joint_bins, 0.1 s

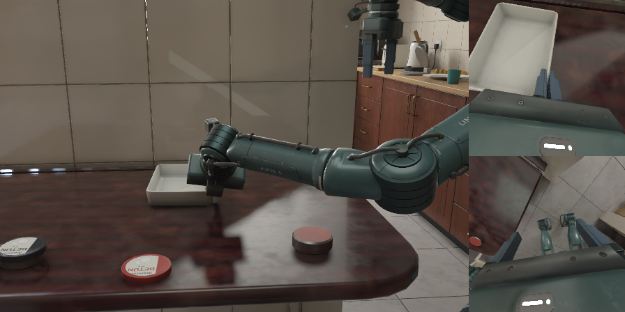R joints 117 7 -90 82 116 -97 76, 415 36 1077, 0 0 -100, 0 -100 0, 110. L joints 38 57 -27 66 100 -61 -66, 590 432 843, 59 -49 -65, -72 -68 -14, 4. Torso joints 325. Camera -50 1094 1165, 64 -73 -26, -75 -66 -1

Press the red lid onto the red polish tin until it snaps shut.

128 128 128 128 128 128 128 255 129 129 128 129 128 127 130 0 128
